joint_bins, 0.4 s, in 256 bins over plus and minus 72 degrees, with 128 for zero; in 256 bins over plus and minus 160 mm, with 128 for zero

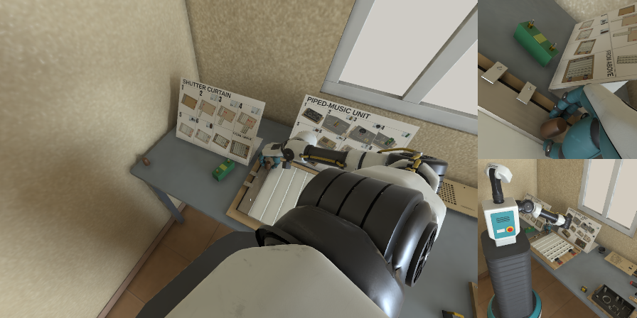R joints -30 60 98 69 -28 -20, 316 -475 827, 0 -1 -100, 95 31 0, 29, tips 15 25 124, 24 69 125, 6 68 126, -10 40 66, -22 39 59. Torso joints 449. Base. Head -42 54. Camera 44 -55 1542, 44 -39 -81, -67 -74 0

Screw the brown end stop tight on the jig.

152 124 107 166 86 52 77 128 128 128 128 128 128 128 128 128 128 128 128 128 128 128 128 128 128 128 128 128
